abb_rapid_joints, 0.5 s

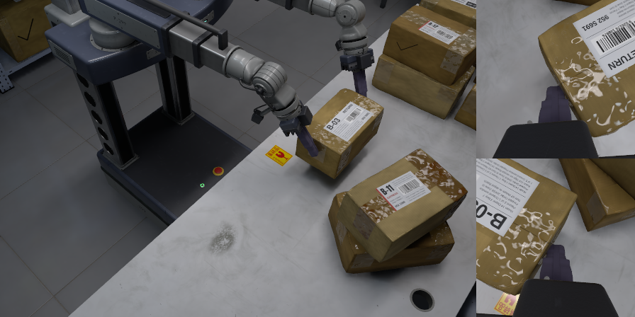R joints -4 69 58 11 -60 -24, 691 -79 145, 48 21 -85, 42 -91 2, 0. L joints 4 83 40 15 -62 -32, 689 160 145, 49 -20 -85, -40 -92 -2, 0. Torso joints 619. Camera 1012 -723 991, -41 46 -78, 75 66 0
T_ROB_R: MoveAbsJ [-4.5,69.0,57.6,11.4,-60.1,-23.8], vmax, fine, tool0;
T_ROB_R: g_MoveTo 0.0;
T_ROB_L: MoveAbsJ [4.0,83.3,40.0,15.2,-61.6,-31.6], vmax, fine, tool0;
T_ROB_L: g_MoveTo 0.0;
Set_torso [618.8];

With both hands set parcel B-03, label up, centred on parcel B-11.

T_ROB_R: MoveAbsJ [-4.8,71.3,59.9,12.1,-61.1,-23.9], vmax, fine, tool0;
T_ROB_R: g_MoveTo 0.3;
T_ROB_L: MoveAbsJ [3.6,85.3,42.0,15.9,-62.7,-32.0], vmax, fine, tool0;
Set_torso [677.0];
